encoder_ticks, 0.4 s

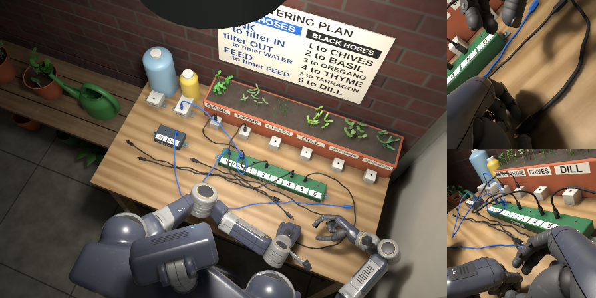R joints 81 46 -58 75 105 -105 -13, 380 -312 965, -42 75 -51, 88 47 -3, 28, tips 15 25 125, 24 68 125, 6 68 125, -10 40 66, -21 39 59. L joints -32 59 -80 73 21 -90 91, 342 -236 852, 0 0 -100, -98 18 0, 11, tips 17 -29 107, 18 -66 108, 6 -43 75, -10 -41 66, -21 -39 59. Torso joints 587. Base. Camera -50 -156 2372, 39 17 -91, 37 -93 -2
2965,2568,1391,2905,3238,851,1901,28,15,25,125,24,68,125,6,68,125,-10,40,66,-21,39,59,1688,2724,1140,2874,2286,1021,3083,11,17,-29,107,18,-66,108,6,-43,75,-10,-41,66,-21,-39,59,587,0,0,2048

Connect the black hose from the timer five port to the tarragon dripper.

2965,2568,1391,2904,3238,851,1901,28,15,25,125,24,68,125,6,69,126,-10,41,66,-21,39,59,1685,2716,1137,2864,2279,1034,3086,9,17,-31,107,18,-64,108,6,-43,75,-10,-41,66,-21,-39,60,587,0,0,2048
